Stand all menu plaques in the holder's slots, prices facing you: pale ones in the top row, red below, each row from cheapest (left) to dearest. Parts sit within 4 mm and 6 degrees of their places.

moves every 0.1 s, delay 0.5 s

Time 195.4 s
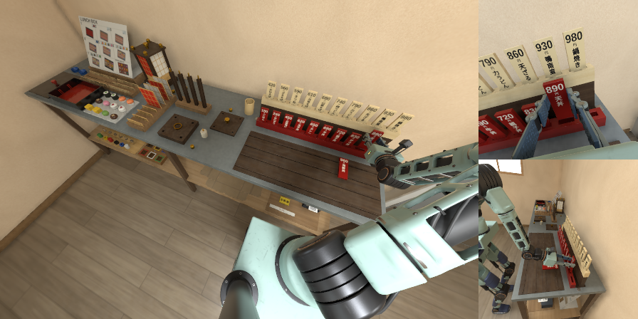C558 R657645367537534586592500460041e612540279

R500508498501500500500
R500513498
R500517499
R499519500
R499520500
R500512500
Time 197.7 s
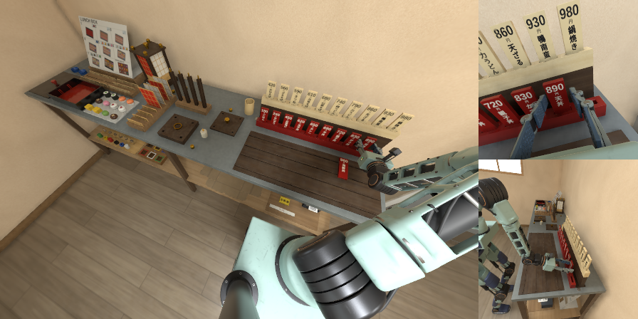C558 R657656367538534586591500459055e616549282

R489494485485509508500
R489493486485509508500
R489494490486509508500
R490494495486508509500
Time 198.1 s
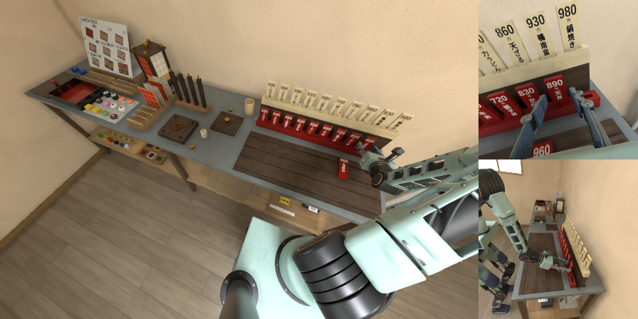C558 R654654360539544581590500457055e613543281

R490496497485507510500
R491497498485505511500
R490499497485502511500
R490501496485499511500
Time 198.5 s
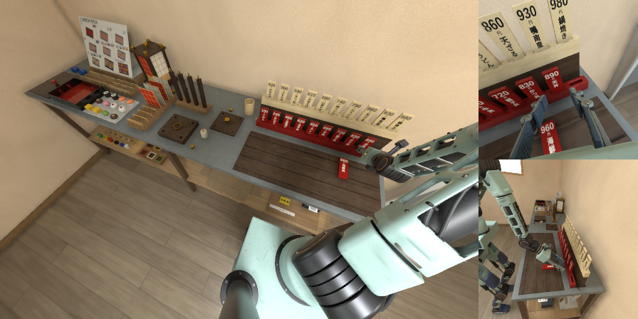C558 R649651354542564564584499445055e600528282

R490504496485498511500
R491506496484496511500
R491508497485495511500
R491508496485494510500
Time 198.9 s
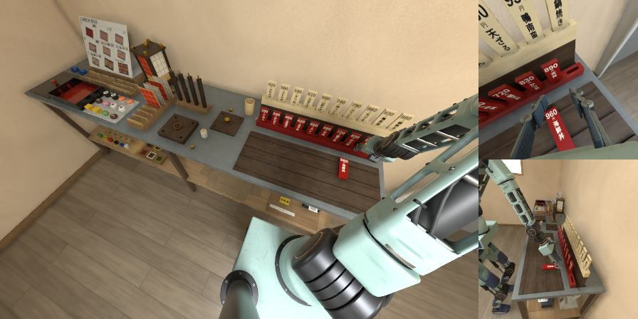C558 R645650352536582544579499438055e589520284

R491508496485493510500
R490508497485493510500
R491508497485493509500
R492508498485493508500
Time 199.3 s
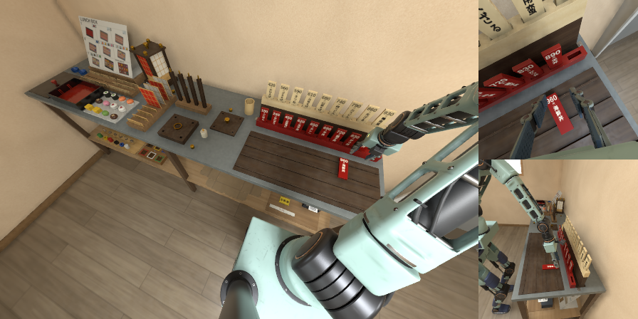C558 R641652351519595525581499442055e590521286

R493509499485494508500
R494509500484495508500
R496509501483495507500
R498509501485496507500
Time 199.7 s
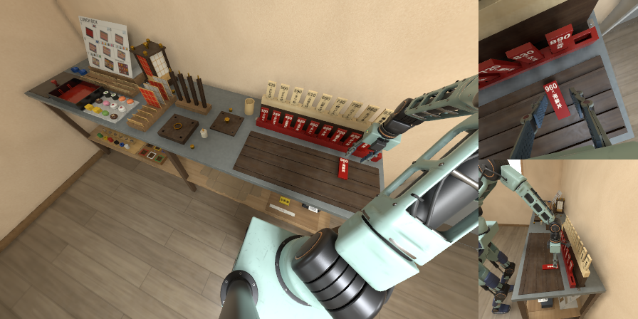C558 R636655349501600501588499452055e595531293

R500506500491498504500
hold
hold
R500500500500500500500
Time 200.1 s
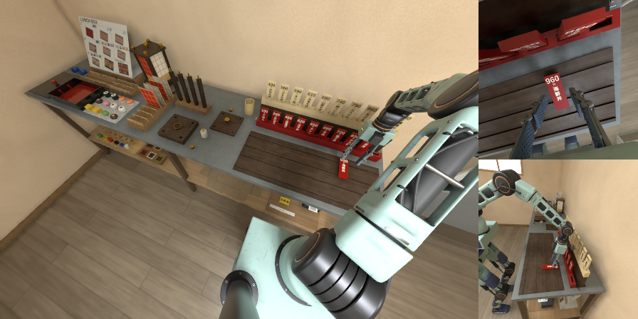C558 R634659350490597476592500460055e598547304

hold
hold
R498510501
R497521502500499500500
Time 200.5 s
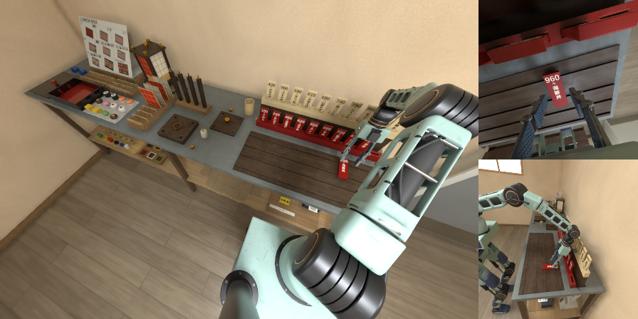C558 R634660350487594468592500462055e599554308

R498525502
R499522501
R500514500
hold
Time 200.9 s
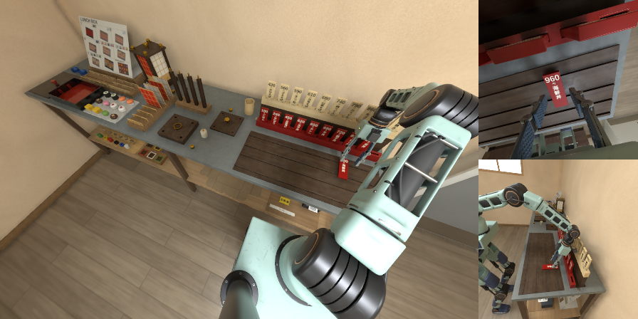C558 R634661350487594468592500462055e599554308

hold
hold
R500500500500500500460
R500500500500500500460
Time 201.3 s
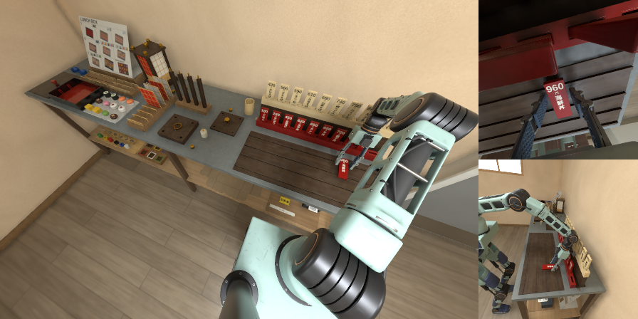C558 R633671350487594468593500462055e599560310

R500500500500500500460
R500500500500500500460
R500500500500500500490
R500500500500500500490
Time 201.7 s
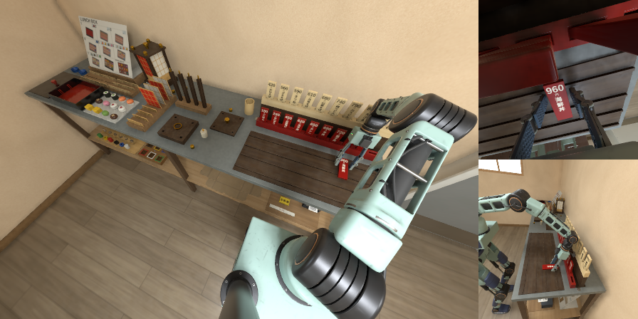C558 R633671350487594468593500462055e599561310

R500497500500500500490
R500483500502500499500
R501470500505500498500
R504469499511501496500
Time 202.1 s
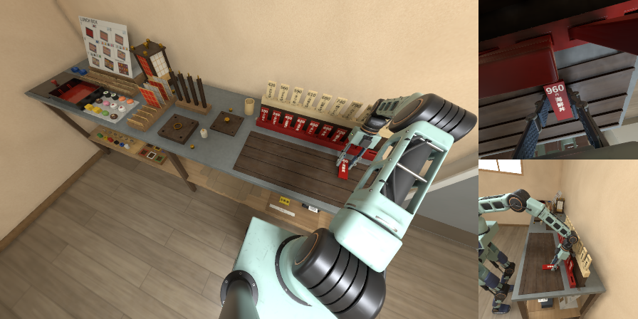C558 R633671350487594468593500463041e599561310

R507476499515502494500
R511481498516504493500
R514483499516506492500
R516485499516508492500
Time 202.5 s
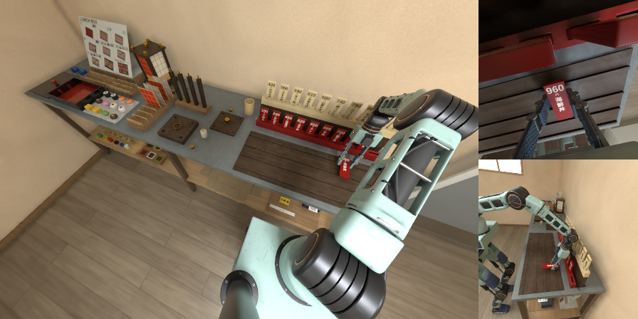C558 R633664350489595471593500463041e598553308

R517486499515509492500
R517487500515509492500
R517488500514509491500
R517488500514509491500
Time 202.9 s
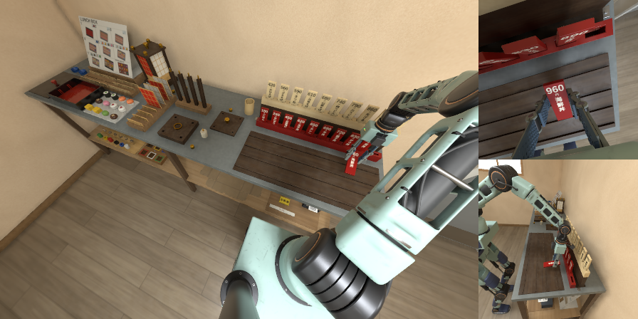C558 R638655350499600495590499457041e596535296

R517488500514509490500
R517489500513508490500
R516490501513508489500
R517491501513507488500
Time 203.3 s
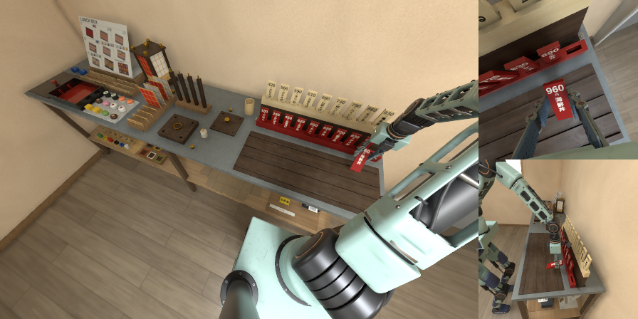C558 R645650349513598517583499445041e594525286

R518492501514505488500
R519492500514503488500
R519494500514501487500
R518495503514497487500
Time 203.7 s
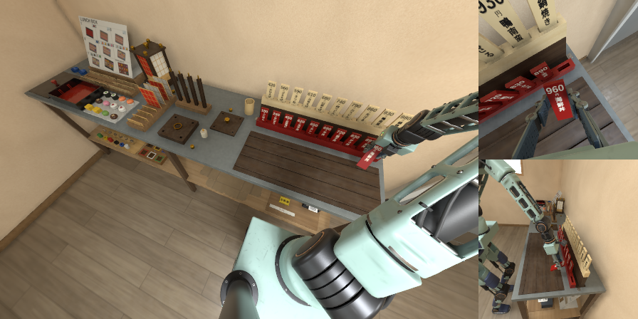C558 R652645349528590532576499435041e591520282

R518496506513493488500
R516497509512490490500
R514498512512488491500
R511500513513487492500
